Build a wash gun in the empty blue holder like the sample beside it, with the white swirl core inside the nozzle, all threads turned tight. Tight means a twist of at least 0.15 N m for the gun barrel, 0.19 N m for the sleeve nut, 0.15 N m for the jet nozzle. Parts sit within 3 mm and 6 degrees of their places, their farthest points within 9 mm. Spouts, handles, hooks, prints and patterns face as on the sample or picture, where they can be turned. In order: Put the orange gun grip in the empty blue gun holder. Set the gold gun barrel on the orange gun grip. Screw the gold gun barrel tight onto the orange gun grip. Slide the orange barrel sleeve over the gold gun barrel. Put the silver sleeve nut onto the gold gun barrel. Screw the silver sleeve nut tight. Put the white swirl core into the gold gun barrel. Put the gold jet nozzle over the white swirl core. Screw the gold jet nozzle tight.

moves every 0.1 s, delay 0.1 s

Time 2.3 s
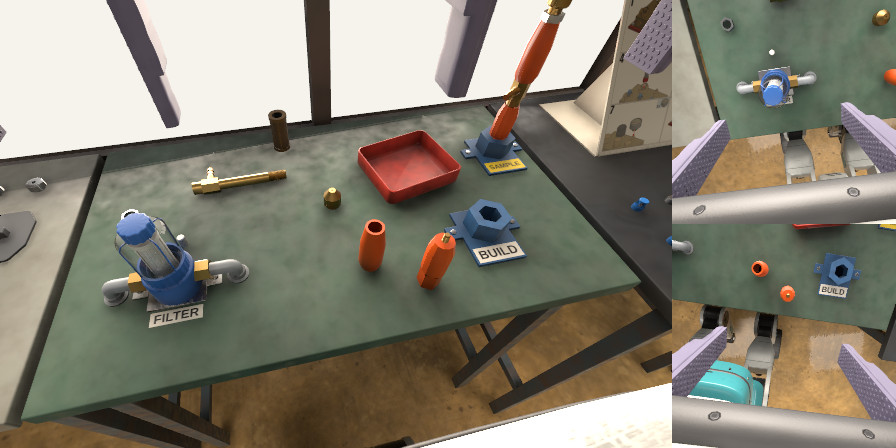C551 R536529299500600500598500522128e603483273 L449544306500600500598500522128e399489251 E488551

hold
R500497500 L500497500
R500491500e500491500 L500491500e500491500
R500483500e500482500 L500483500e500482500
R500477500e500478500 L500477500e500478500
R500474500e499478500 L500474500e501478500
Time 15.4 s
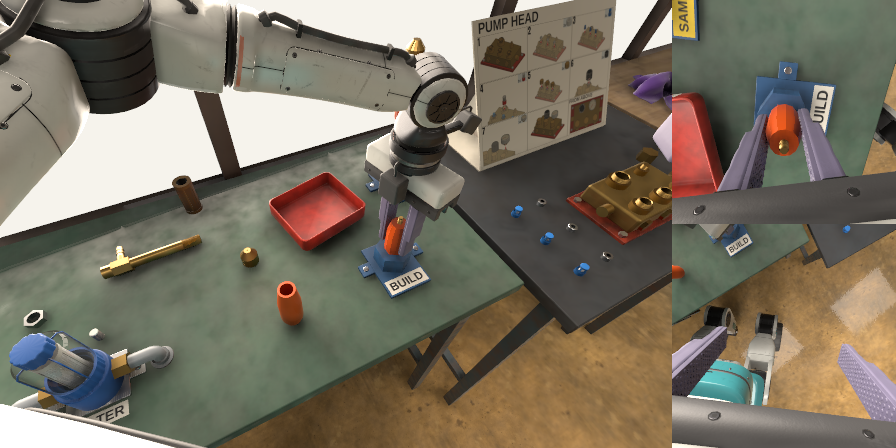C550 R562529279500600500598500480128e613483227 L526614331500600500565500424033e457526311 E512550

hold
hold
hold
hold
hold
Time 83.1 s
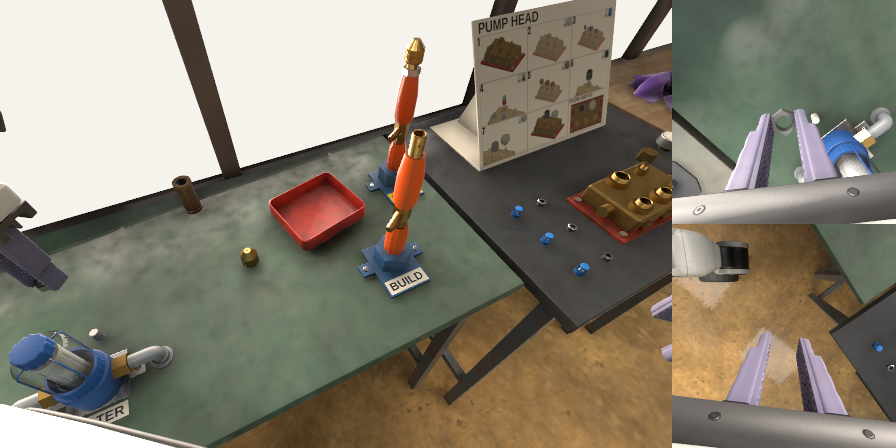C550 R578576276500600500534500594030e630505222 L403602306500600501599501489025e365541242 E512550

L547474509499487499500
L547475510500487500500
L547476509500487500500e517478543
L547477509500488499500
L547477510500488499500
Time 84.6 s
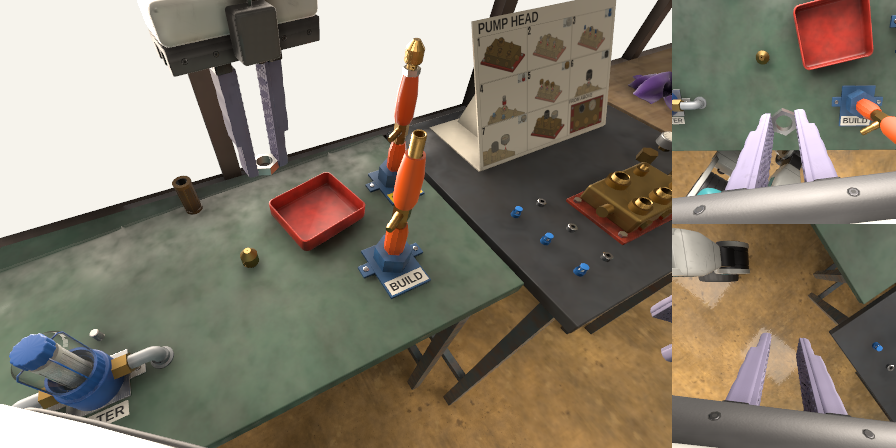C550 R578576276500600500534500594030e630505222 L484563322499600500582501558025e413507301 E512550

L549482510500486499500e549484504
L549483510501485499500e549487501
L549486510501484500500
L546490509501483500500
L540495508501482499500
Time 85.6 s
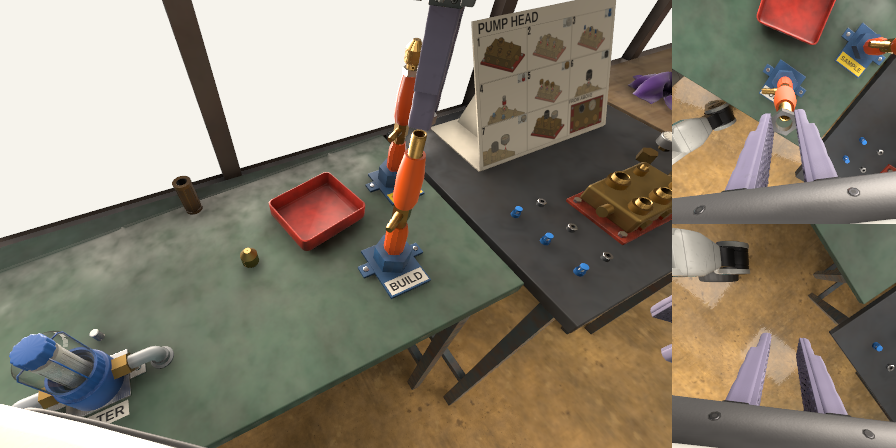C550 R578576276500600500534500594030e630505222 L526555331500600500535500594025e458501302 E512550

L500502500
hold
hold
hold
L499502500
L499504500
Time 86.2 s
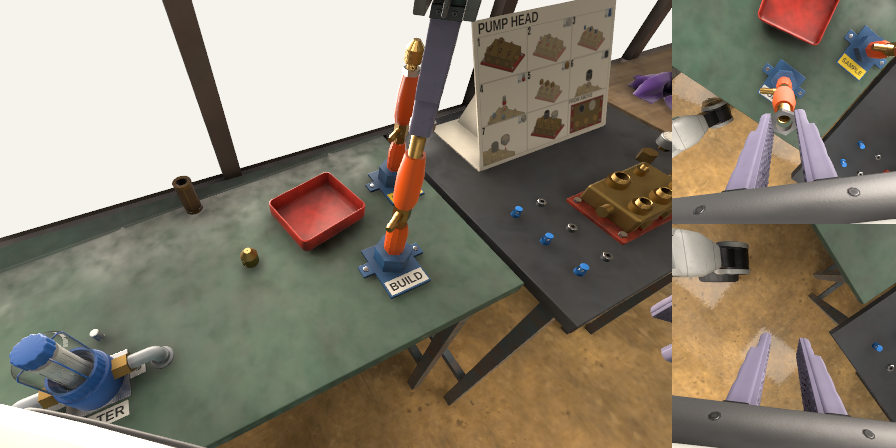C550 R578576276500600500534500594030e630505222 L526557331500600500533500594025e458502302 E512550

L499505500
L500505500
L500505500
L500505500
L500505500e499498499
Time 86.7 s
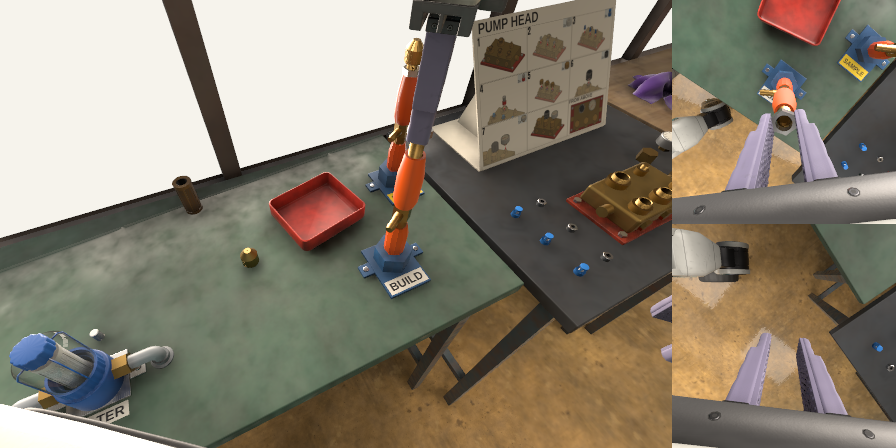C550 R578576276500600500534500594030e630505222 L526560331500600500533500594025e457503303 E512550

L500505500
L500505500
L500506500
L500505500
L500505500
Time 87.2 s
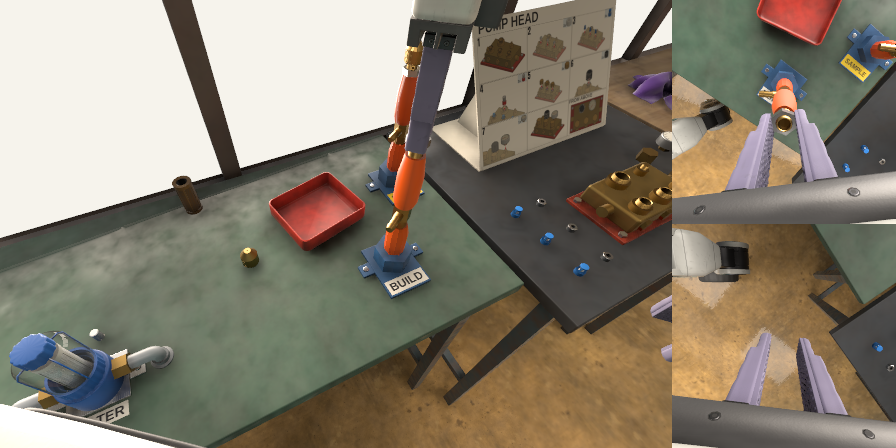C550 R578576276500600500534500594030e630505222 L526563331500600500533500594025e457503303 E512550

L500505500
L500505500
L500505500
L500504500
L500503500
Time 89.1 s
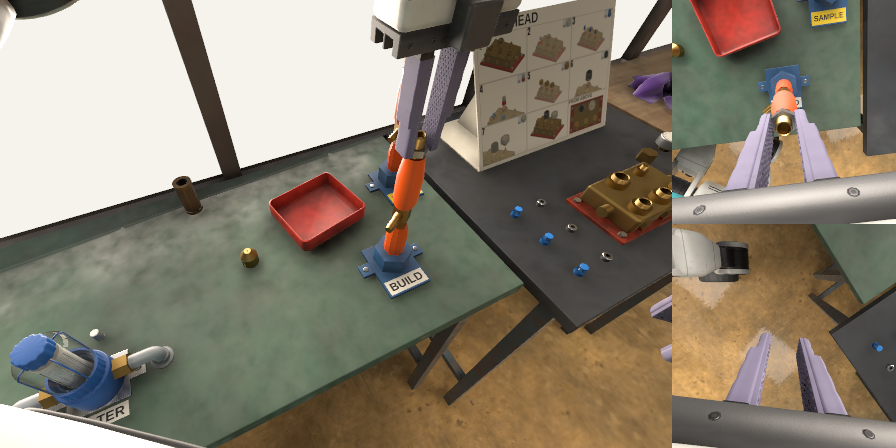C550 R578576276500600500534500594030e630505222 L526566331500600500594500535025e456508306 E512550

L500500500500552500500
L500500500500552500500
L500500500500552500500e501505502
L500500500500552500500
L500500500500552500500
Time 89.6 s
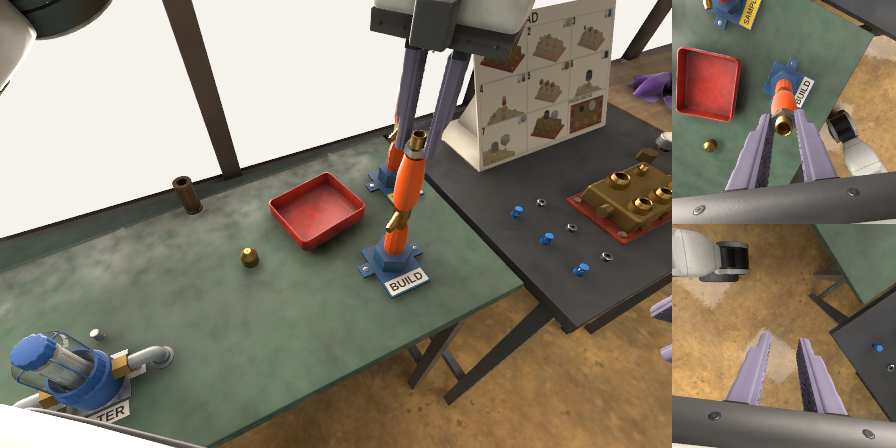C550 R578576276500600500534500594030e630505222 L526566331500600500580500440025e456511307 E512550

L500500500500552500500e501504501
L500500500500552500500
L500500500500552500500
L500500500500552500500e501503501
L500500500500552500500
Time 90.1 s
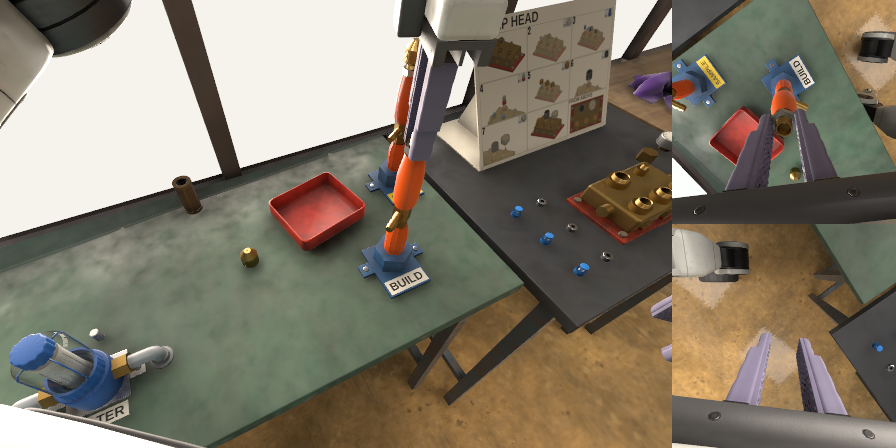C550 R578576276500600500534500594030e630505222 L526565331500600500493500400025e456514308 E512550

L500500500500552500500
L500500500500552500500e500503501
L500500499500552500500
L500500499500552500500
L500500500500552500500e500502500
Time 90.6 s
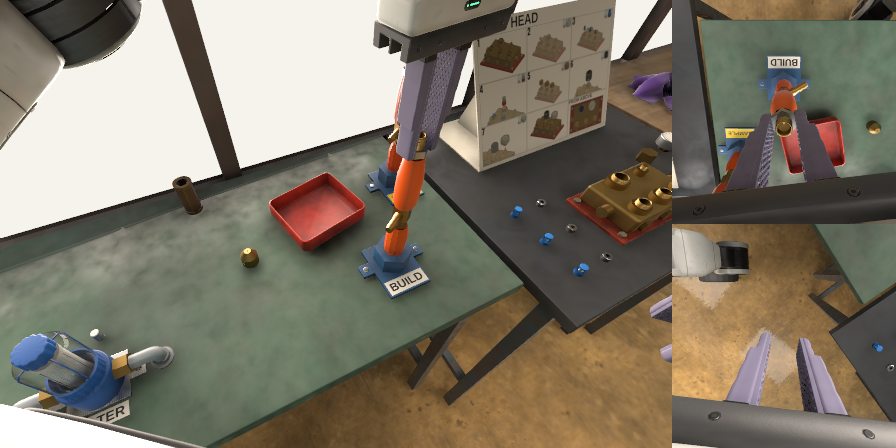C550 R578576276500600500534500594030e630505222 L526566331500600500412500452025e457516309 E512550

L500501500500552500500
L500501500500552500500
L500501500500552500500
L500501500500551500500e499500500
L500501500500544500500
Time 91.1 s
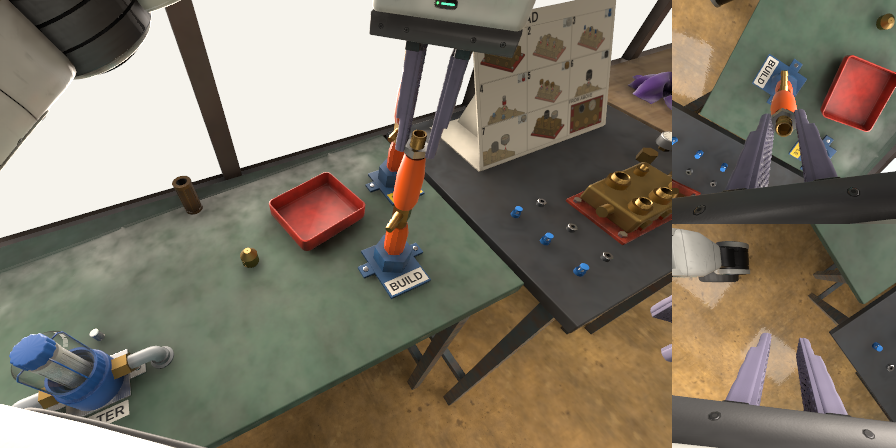C550 R578576276500600500534500594030e630505222 L526566331500600500412500548025e457518309 E512550

L500501500500534500512
L500501500500519500500
hold
hold
hold
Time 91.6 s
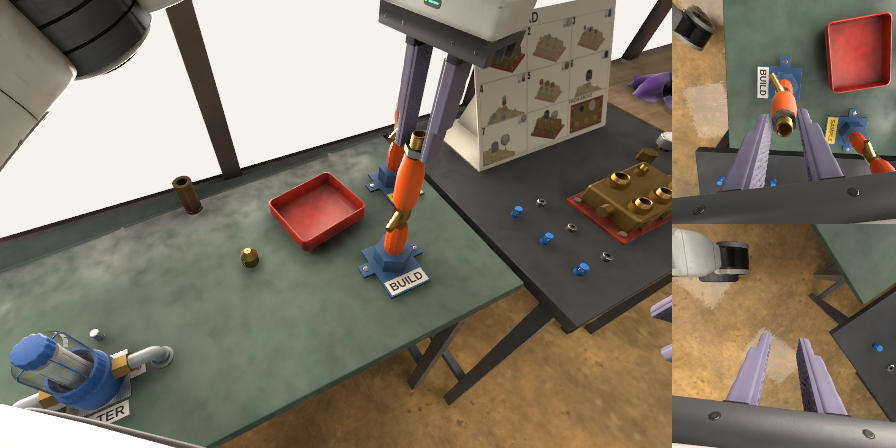C550 R578576276500600500534500594030e630505222 L526566331500600500439500579037e457518309 E512550

hold
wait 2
L500499500500487500500
L500499500500471500500
L500500500500459500500
L500500500500451500500e499496499
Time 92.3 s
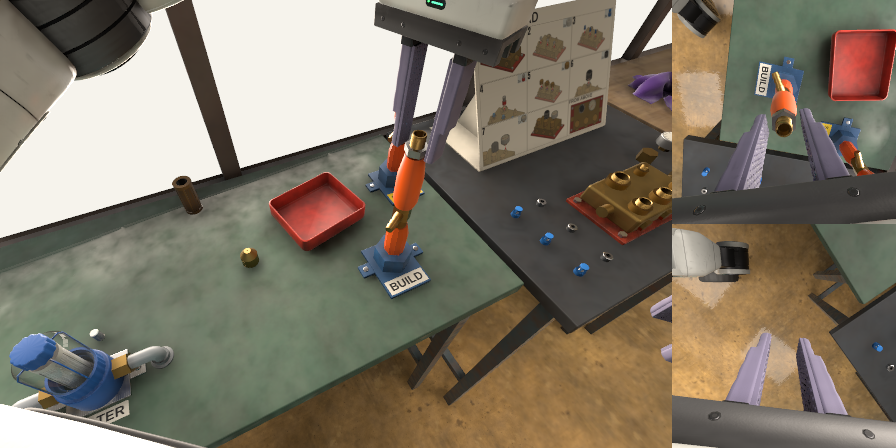C550 R578576276500600500534500594030e630505222 L526566331500600500423500564037e457518309 E512550

L500500500500448500500
L500500500500447500500
L500500500500446500500e499496499
L500500500500446500500
L500500500500447500500
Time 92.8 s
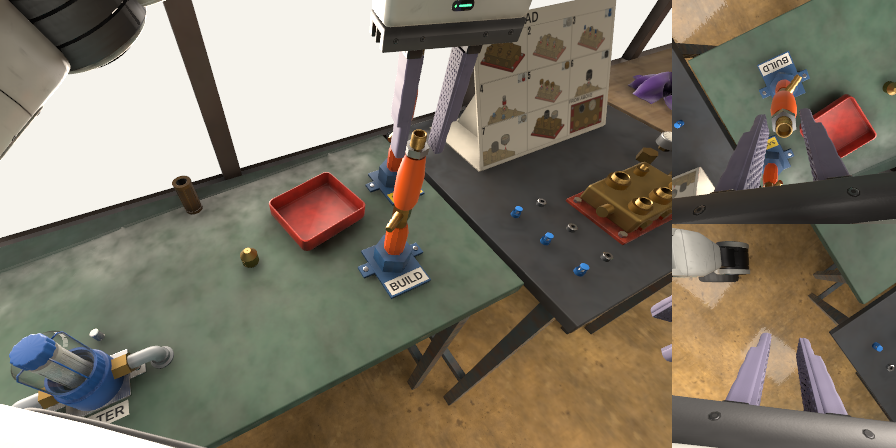C550 R578576276500600500534500594030e630505222 L526566331500600500404500471037e457517309 E512550

L500500500500447500500e499495499
L500500500500446500500
L500500500500446500500
L499500500500447500500e500496499
L499500500500447500500
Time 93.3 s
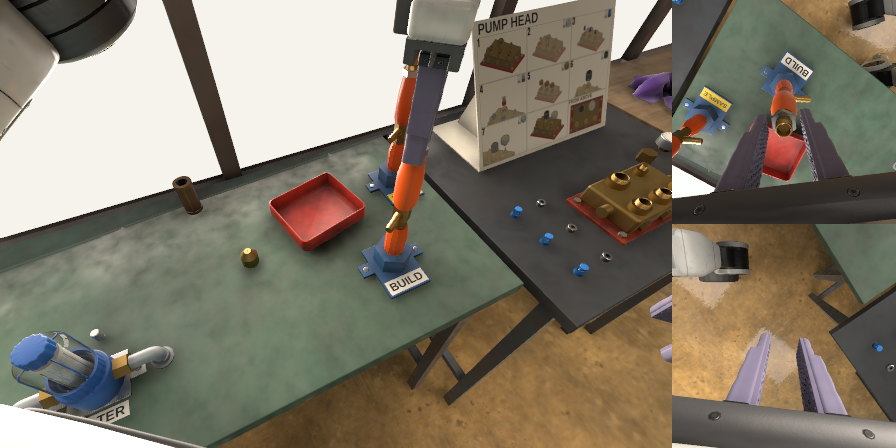C550 R578576276500600500534500594030e630505222 L526566331500600500475500403037e456515308 E512550

L500500499500447500500e500493498
L500500500500447500500
L500499500500447500500
L500500500499446500500e500493497
L501500500500446500500
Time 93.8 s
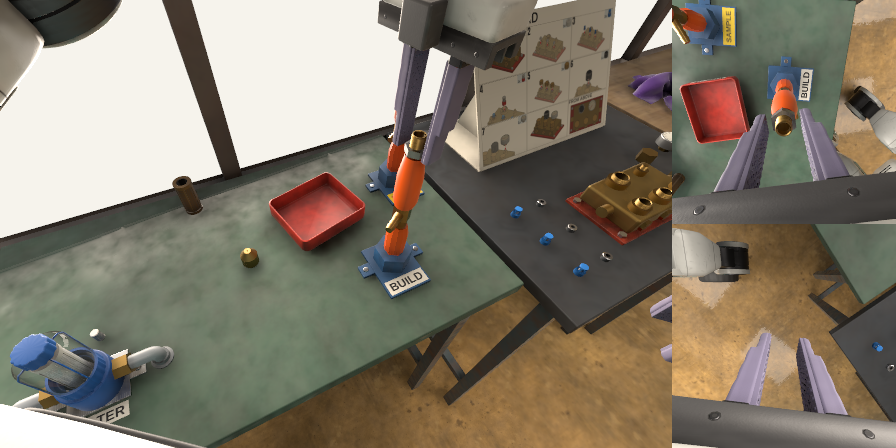C550 R578576276500600500534500594030e630505222 L526566331500600501570501428037e456512307 E512550

L500500500500448500500
L500500500500456499500
L500500501500466500500
L500500500500481500500
hold
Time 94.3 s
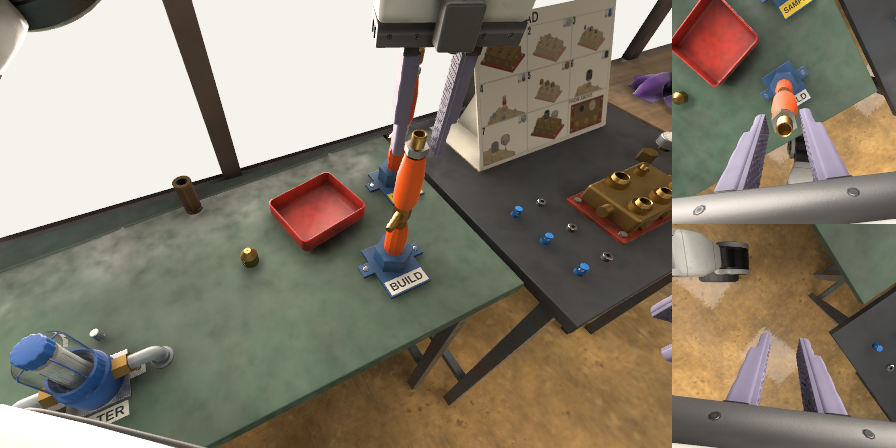C550 R578576276500600500534500594030e630505222 L526566331500600500600500509037e456510306 E512550

hold
L500500500500501500481
hold
L500500500500500500500
hold
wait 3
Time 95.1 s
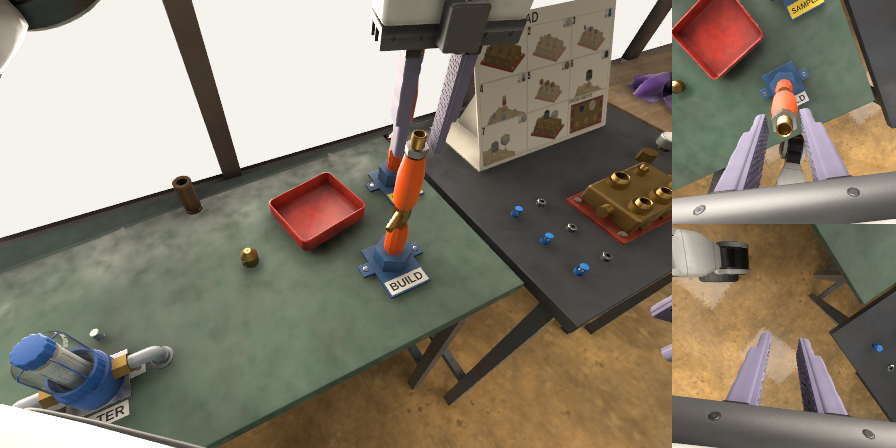C550 R578576276500600500534500594030e630505222 L526566331500600500599500513037e456510306 E512550

hold
hold
hold
L500500500500502500500
L500500500500513500492e500498499
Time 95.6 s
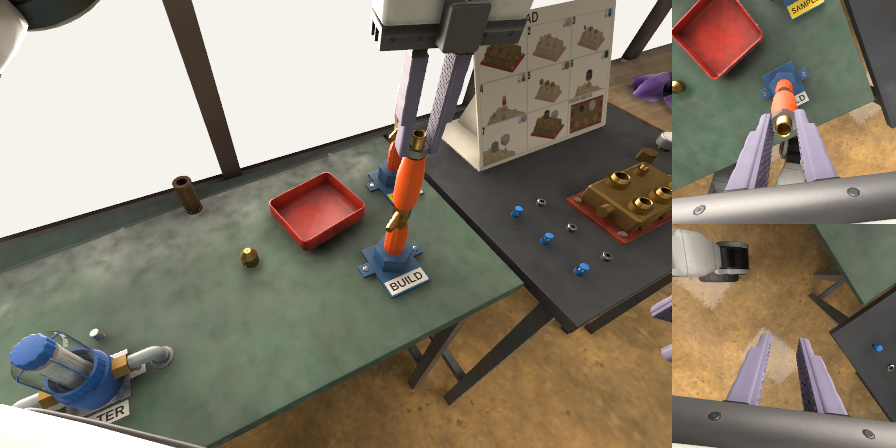C550 R578576276500600500534500594030e630505222 L526566331500600500599500513025e456510306 E512550

L500500500500527500500
L500500500500540500500
L500500500500549500500
L500500500500553500500e500504502
L500500500500554500500
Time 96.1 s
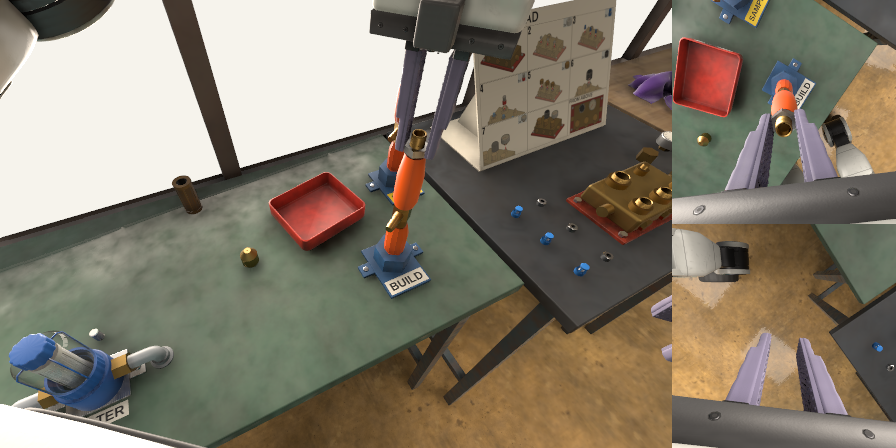C550 R578576276500600500534500594030e630505222 L526566331500600500585500447025e456511307 E512550

L500500500500553500500
L500500500500553500500e501504501
L500500500500554500500
L500500500500554500500
L500500500500553500500e501503501
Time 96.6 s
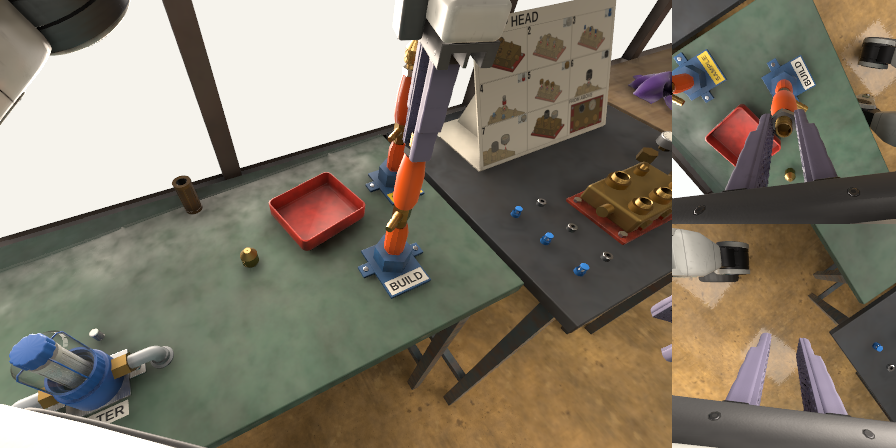C550 R578576276500600500534500594030e630505222 L526566331500600500499500400025e456514308 E512550

L500500499500553500500
L500500499500554500500
L500500500500554500500e501503501
L500500500500553500500
L500500500500553500500
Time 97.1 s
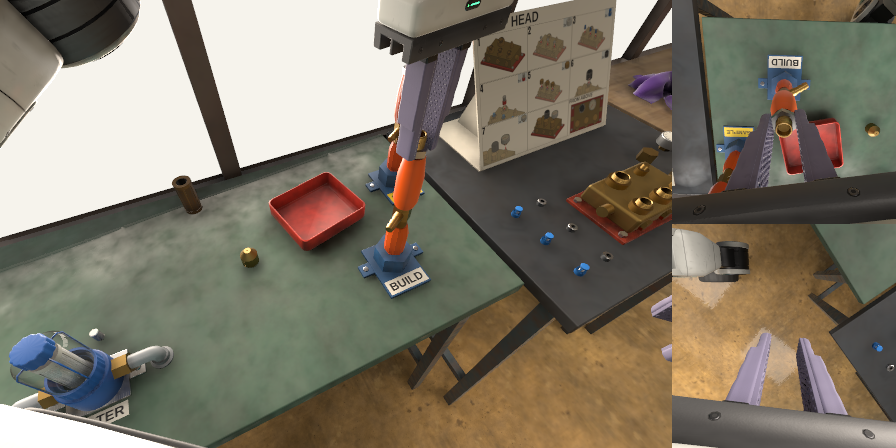C550 R578576276500600500534500594030e630505222 L526566331500600500414500449025e456516309 E512550

L500500500500554500500e501503501
L500500500500554500500
L500500500500553500500
L500500500500552500500e501501500
L500500500500544500500
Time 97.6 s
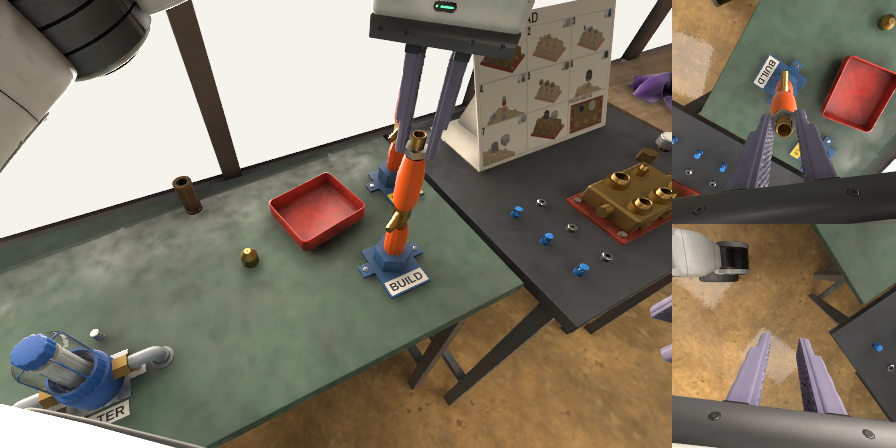C550 R578576276500600500534500594030e630505222 L526566331500600500412500547025e457519309 E512550

L500500500500534500512
L500500500500519500500
hold
hold
L499500499500500500500
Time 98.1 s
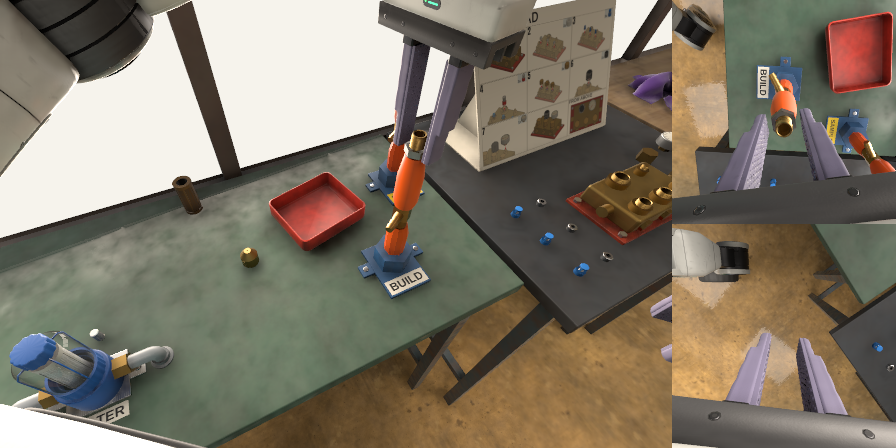C550 R578576276500600500534500594030e630505222 L526566331500600500439500579037e457519309 E512550

hold
L500500500
hold
hold
L500500500500482500500
L500500500500463500500
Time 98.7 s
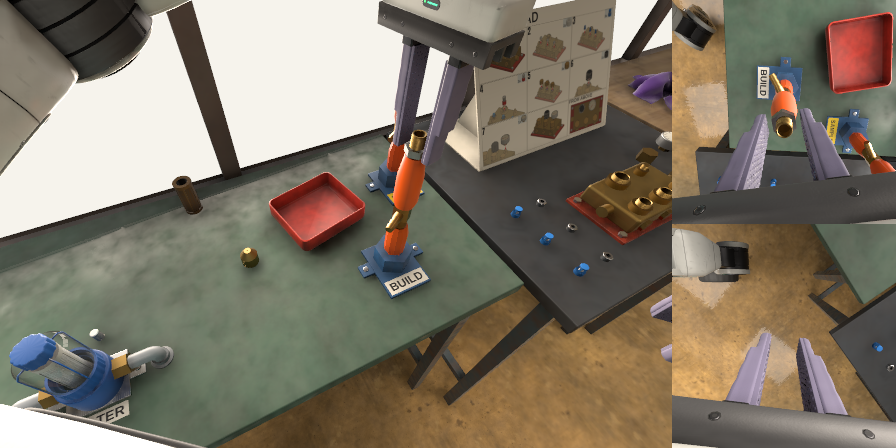C550 R578576276500600500534500594030e630505222 L526566331500600500436500577037e457519309 E512550

L500500500500453500500e500495499
L500500500500449500500
L500500500500446500500
L500500500500446500500e500494499
L500500500500446500500
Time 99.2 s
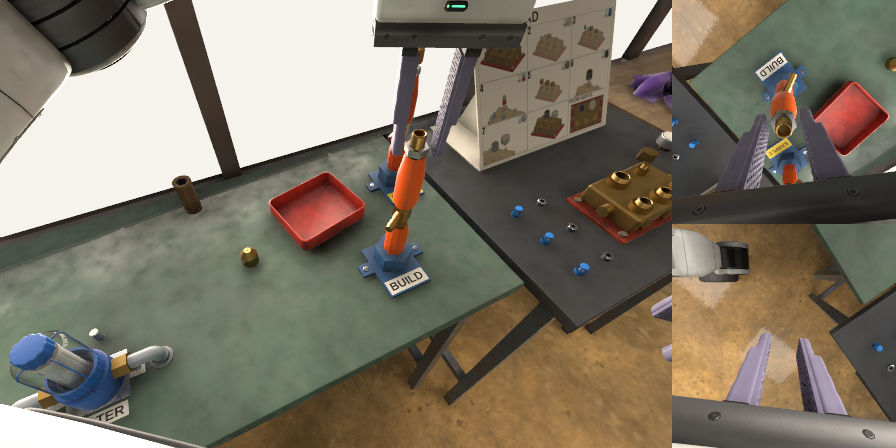C550 R578576276500600500534500594030e630505222 L526566331500600500400500493037e457518309 E512550

L500499500500446500500
L500500500500446500500
L500500500500446500500e500495499
L500500500500446500500
L500500500500445500500
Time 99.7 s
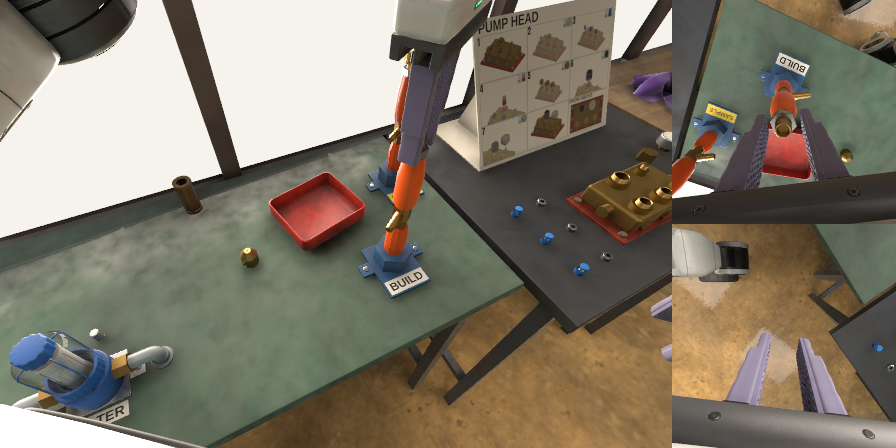C550 R578576276500600500534500594030e630505222 L526566331500600500455500410037e456516308 E512550

L500500500500445500500e499494498
L500500500500446500500
L500500500500446500500
L500500500499446500500e500495498
L500500500499446500500
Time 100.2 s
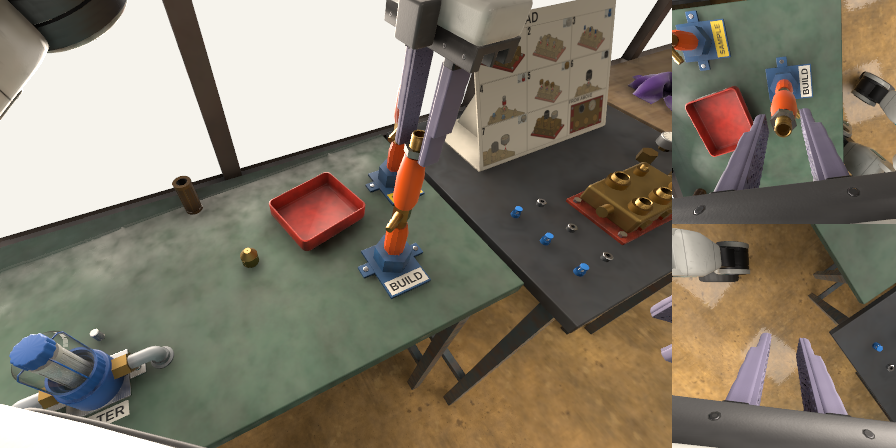C550 R578576276500600500534500594030e630505222 L526566331500600500555500417037e456513308 E512550

L500500500500446500500
L500500500500446500500e499493498
L500500501500446500500
L500499500500446500500
L500500500500446500500e499493497
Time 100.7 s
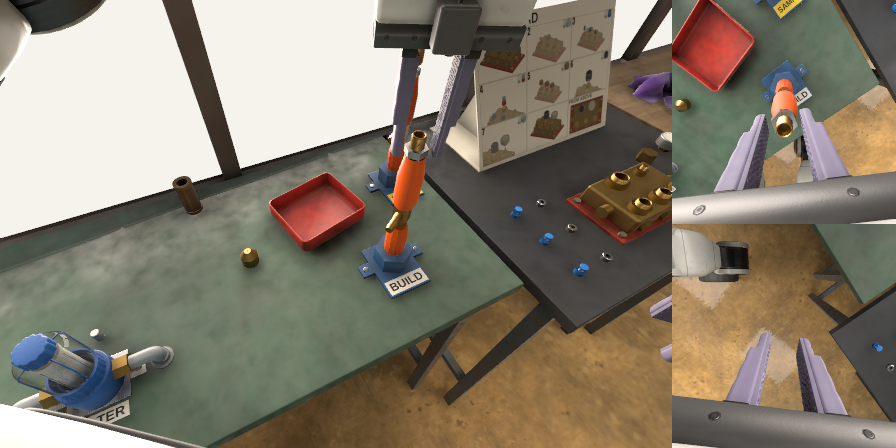C550 R578576276500600500534500594030e630505222 L526566331500600500600500506037e456510307 E512550

L500500500500446500500
L500500500500446500500
L500500500500451500500e500493497
L500500500500459500500
L500500500500476500500
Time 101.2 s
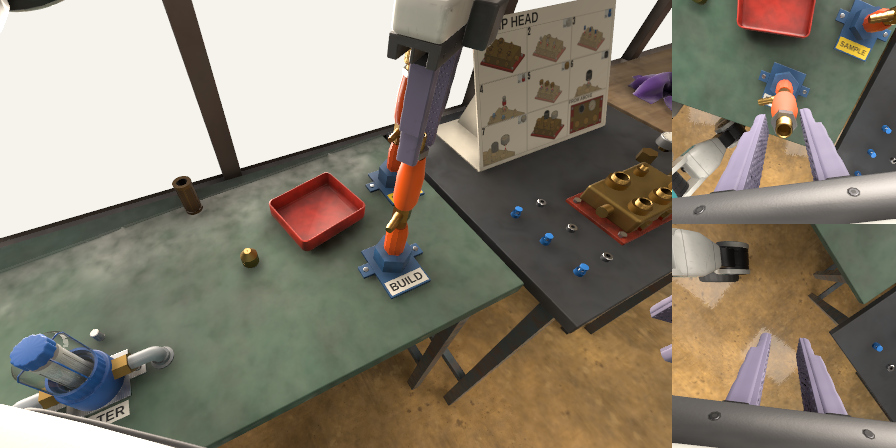C550 R578576276500600500534500594030e630505222 L526566331500600500551500586037e456506305 E512550

L500500500500492500500
hold
L500500500500500500481
hold
hold
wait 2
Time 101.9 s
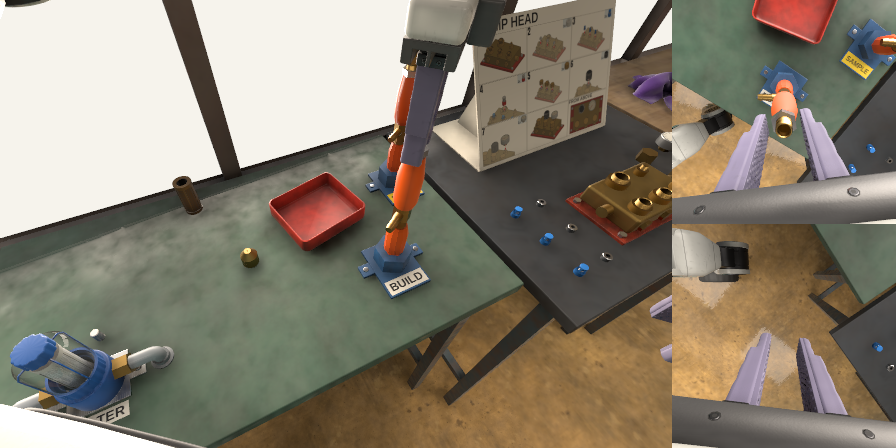C550 R578576276500600500534500594030e630505222 L526566331500600500538500593029e456506305 E512550

hold
L500500500500503500500
L500500500500518500492
L500500500500535500500
L500500500500546500500e498504501
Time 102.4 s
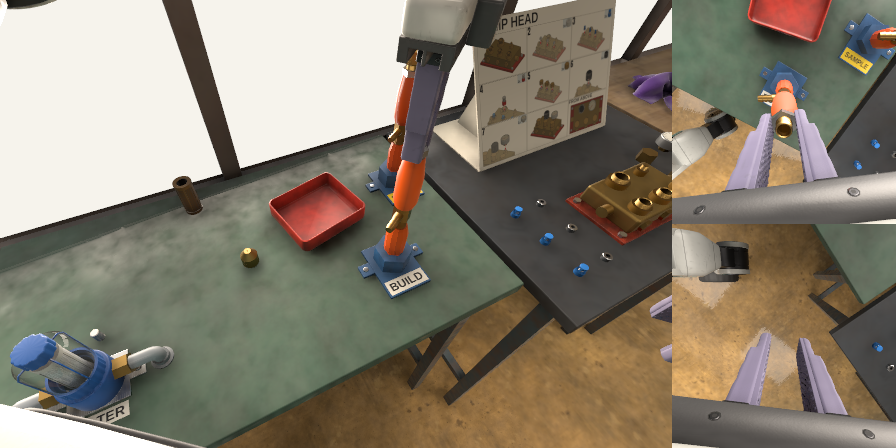C550 R578576276500600500534500594030e630505222 L526566331500600500549500587025e456506305 E512550

L500500499500552500500
L500500499500554500500
L500500500500554500500
L500500500500554500500e500505502
L500500500499554500500
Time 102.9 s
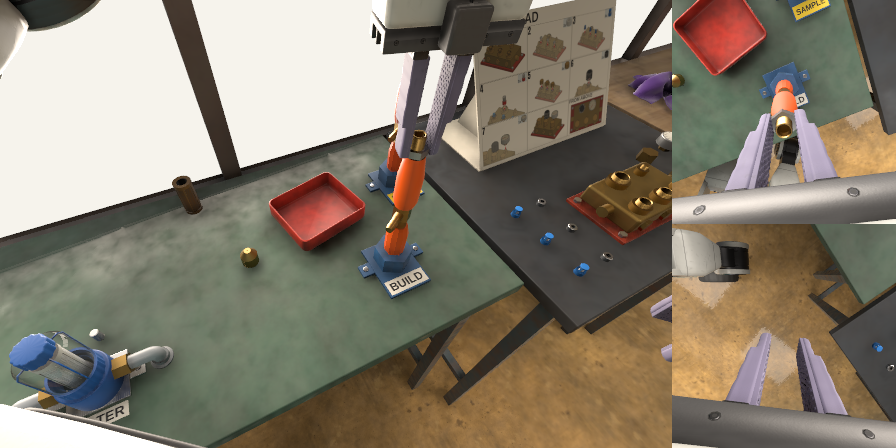C550 R578576276500600500534500594030e630505222 L526566331500600501600500509025e456510307 E512550

L500500500499554500500
L500500499500554500500e500504502
L500500499500554500500
L500500500500554500500
L500500500499555500500e501504501
